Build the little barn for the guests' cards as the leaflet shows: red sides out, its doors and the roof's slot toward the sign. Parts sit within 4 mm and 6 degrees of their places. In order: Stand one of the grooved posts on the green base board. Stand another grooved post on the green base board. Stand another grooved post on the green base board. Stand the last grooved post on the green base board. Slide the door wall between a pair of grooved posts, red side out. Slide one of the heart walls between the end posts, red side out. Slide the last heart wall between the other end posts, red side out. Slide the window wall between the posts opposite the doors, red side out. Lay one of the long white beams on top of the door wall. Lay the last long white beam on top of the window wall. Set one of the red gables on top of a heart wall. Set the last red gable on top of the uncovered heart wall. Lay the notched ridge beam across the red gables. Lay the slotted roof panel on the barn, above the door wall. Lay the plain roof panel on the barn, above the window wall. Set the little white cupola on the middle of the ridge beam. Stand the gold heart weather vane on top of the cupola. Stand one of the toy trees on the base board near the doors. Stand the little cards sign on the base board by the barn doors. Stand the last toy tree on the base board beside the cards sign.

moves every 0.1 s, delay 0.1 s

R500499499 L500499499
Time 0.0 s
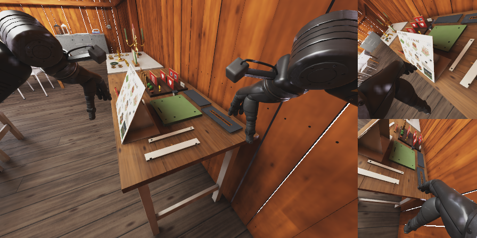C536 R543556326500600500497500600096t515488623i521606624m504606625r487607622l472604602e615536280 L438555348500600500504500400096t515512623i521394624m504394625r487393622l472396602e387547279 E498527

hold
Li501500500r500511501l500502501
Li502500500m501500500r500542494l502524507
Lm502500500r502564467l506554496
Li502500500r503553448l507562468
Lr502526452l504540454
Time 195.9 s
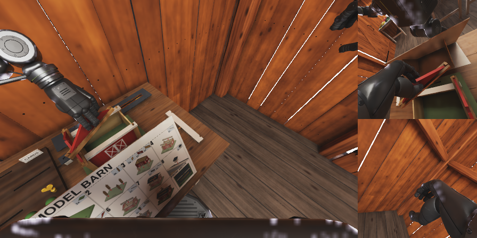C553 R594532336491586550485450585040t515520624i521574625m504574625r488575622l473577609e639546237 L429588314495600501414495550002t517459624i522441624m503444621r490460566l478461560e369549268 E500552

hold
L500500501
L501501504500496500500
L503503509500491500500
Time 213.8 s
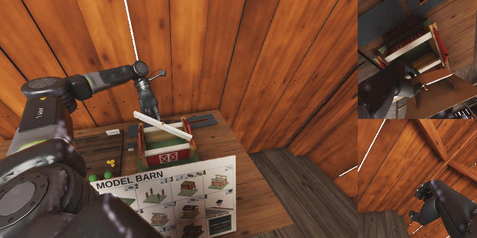C543 R636535264520586546535450579040t515520624i521574625m504574625r488575622l473577609e618549157 L483596357538521410504402479024t516455623i522415628m502415625r490460566l478461560e414553335 E534542

hold
hold
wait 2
L501496499501501499500
L503492499503503498500
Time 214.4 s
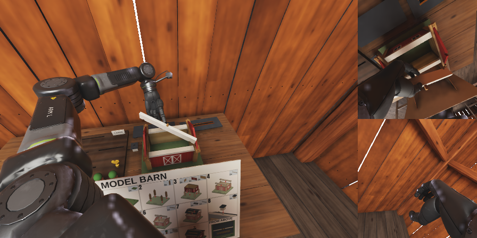C543 R636535262521586546536450578040t515520624i521574625m504574625r488575622l473577609e617549155 L485596357537521409503402479024t516455623i522415628m502415625r490460566l478461560e415553336 E535542

L508488497507507496500
L513486495512512493500
L517486494515516491500e503491502
L518486494516517489500
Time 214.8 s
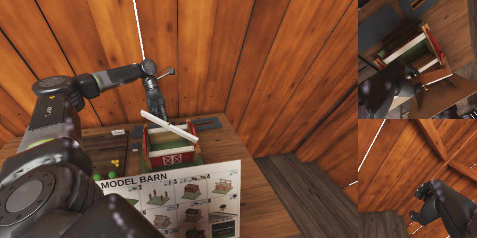C543 R636535262521586546536450578040t515520624i521574625m504574625r488575622l473577609e617549155 L487593356530527409496405470024t516455623i522415628m502415625r490460566l478461560e416552336 E535542

L515489494513514491500
L510493496509510493500
L505496498
hold
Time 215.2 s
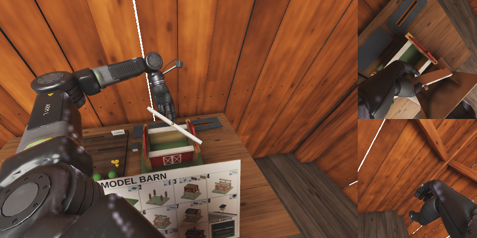C543 R636536262521586546536450578040t515520624i521574625m504574625r488575622l473577609e617549155 L492589354516542410476414456024t516455623i522415628m502415625r490460566l478461560e417550337 E535542

L500499500500500500500
hold
hold
B500500502
B498501508
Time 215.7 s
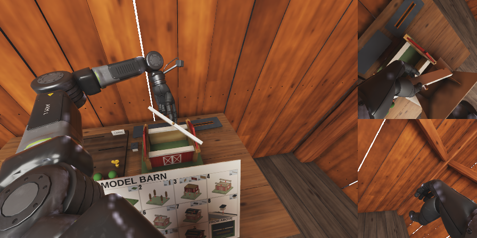C543 R636535262521586546536450578040t515520624i521574625m504574625r488575622l473577609e617549155 L493589353515542410476414456024t516455623i522415628m502415625r490460566l478461560e417550337 E535542

B496502518
B494503528
B493504536
B491504545
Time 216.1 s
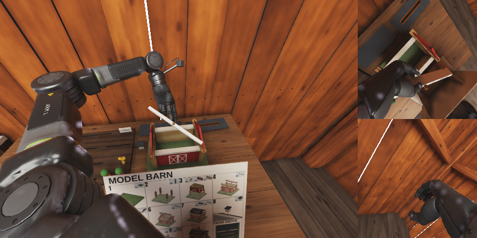C543 R636536262521586546536450578040t515520624i521574625m504574625r488575622l473577609e616549155 L493589353515542410476414456024t516455623i522415628m502415625r490460566l478461560e417550337 E535542

L499500500 B489505552
B488505559
B487506565
B485507572
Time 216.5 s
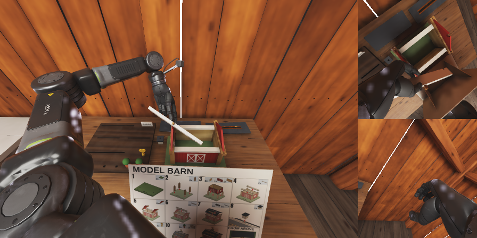C543 R636536262521587546536450578040t515520624i521574625m504574625r488575622l473577609e617549155 L493589353515542410476414456024t516455623i522415628m502415625r490460566l478461559e417550337 E535542

B484507576
B484507579
B484507581
B483507580
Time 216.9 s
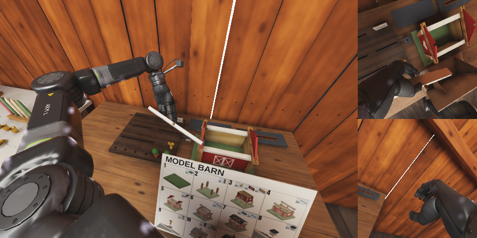C543 R636535262521587546536450578040t515520624i521574625m504574625r488575622l473577609e615549152 L493589353516542410476414456024t516455623i522415628m502415625r490460566l478461560e421550340 E535542

B483507581
B483507580
B484507578
B485507574
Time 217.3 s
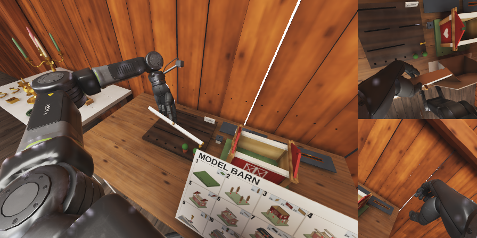C543 R636535262521587546536450578040t515520624i521574625m504574625r488575622l473577609e617549155 L493589353516542410476414456024t516455623i522415628m502415625r490460566l478461560e417550337 E535542

B486506569
B487506563
B488505558
B490505550
